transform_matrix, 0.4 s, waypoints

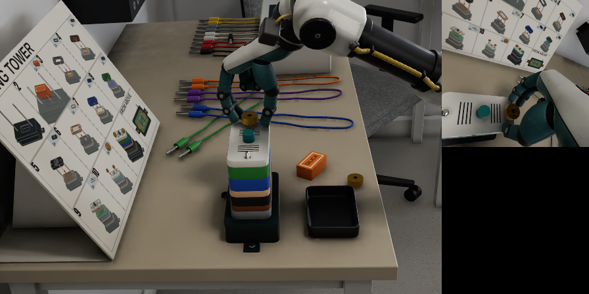R 564 -339 1000, 0 1 -100, 83 -56 0, 33, tips 15 23 125, 24 71 125, 6 71 125, -10 40 64, -22 40 57. Base. Camera 599 524 1441, 1 -87 -50, -100 3 -8
matrix: 0.556 0.831 0.005 0.564 0.831 -0.556 0.012 -0.339 0.013 -0.003 -1.000 1.000; gripper: 0.033; thumb: 0.015 0.023 0.125; index: 0.024 0.071 0.125; middle: 0.006 0.071 0.125; ring: -0.010 0.040 0.064; little: -0.022 0.040 0.057
base: 0.000 0.000 0.000

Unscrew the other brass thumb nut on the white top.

matrix: 0.999 0.033 0.001 0.566 0.033 -0.999 0.005 -0.338 0.001 -0.005 -1.000 1.000; gripper: 0.024; thumb: 0.015 0.028 0.125; index: 0.024 0.067 0.125; middle: 0.007 0.066 0.125; ring: -0.010 0.040 0.066; little: -0.021 0.040 0.059
